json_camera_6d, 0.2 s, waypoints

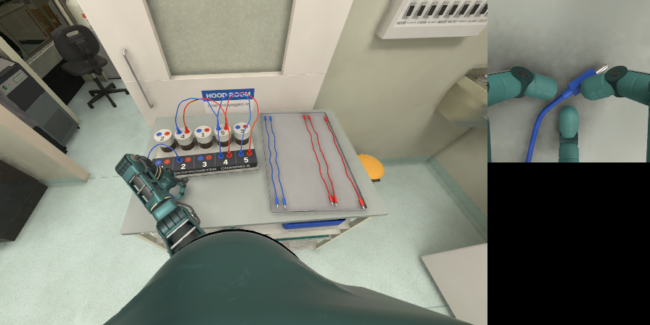R -287 166 751, 14 82 55, -63 50 -59, 24, tips 0 -20 136, 18 10 135, -18 10 136. Base. Head -8 54. Camera 1570, 0 -58 -81
{"arm": {"position": [-0.287, 0.166, 0.751], "rotation": [0.767, 0.267, -0.583, -0.627, 0.505, -0.593], "gripper": 0.024, "thumb": [0.000, -0.020, 0.136], "index": [0.018, 0.010, 0.135], "middle": [-0.018, 0.010, 0.136]}, "base": [0.000, 0.000, 0.000], "head": [-0.144, 0.950]}

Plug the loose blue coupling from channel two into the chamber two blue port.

{"arm": {"position": [-0.287, 0.169, 0.755], "rotation": [0.768, 0.265, -0.583, -0.626, 0.506, -0.594], "gripper": 0.019, "thumb": [0.000, -0.015, 0.136], "index": [0.015, 0.009, 0.136], "middle": [-0.015, 0.009, 0.136]}, "base": [0.000, 0.000, 0.000], "head": [-0.144, 0.950]}
